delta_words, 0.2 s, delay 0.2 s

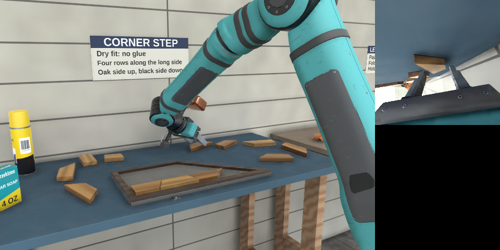R 33 298 1127, 52 62 59, -75 0 66, 58. Camera 325, 0 20 98, 100 1 0

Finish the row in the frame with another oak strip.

R right 1 down 1 tipaway 0 close 28
